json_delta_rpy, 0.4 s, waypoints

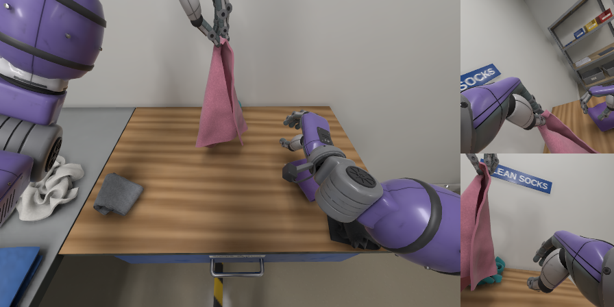R 510 -145 978, 66 27 -70, 75 -31 59, 32, tips 15 23 124, 21 70 125, 4 70 125, -12 71 121. L 568 18 1177, 18 -38 -91, -39 82 -42, 0, tips 17 -37 125, 21 -51 126, 4 -49 123, -12 -47 120. Base. Head 0 50. Camera 166 0 1301, 64 0 -77, 0 -100 0

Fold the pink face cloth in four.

{"right": {"position": {"x": -0.3, "y": -0.3, "z": -0.2}, "rotation": {"roll": -0.4, "pitch": 0.3, "yaw": 0.1}, "grip": 0.34, "thumb": {"thumb_x": 0.0, "thumb_y": -0.9, "thumb_z": 0.1}, "index": {"index_x": 0.0, "index_y": 1.4, "index_z": -0.4}, "ring": {"ring_x": 0.0, "ring_y": 0.2, "ring_z": -0.1}}, "left": {"position": {"x": 0.0, "y": 0.0, "z": 0.1}, "thumb": {"thumb_x": 2.3, "thumb_y": -31.4, "thumb_z": -14.5}, "index": {"index_x": -2.4, "index_y": 20.2, "index_z": -9.4}, "middle": {"middle_x": 0.7, "middle_y": 4.5, "middle_z": -1.8}, "ring": {"ring_x": 0.0, "ring_y": 0.1, "ring_z": -0.1}}, "base": {"forward": -0.7, "left": 0.4, "turn_left": 0.0}, "head": {"pan": -0.1, "tilt": -0.2}}
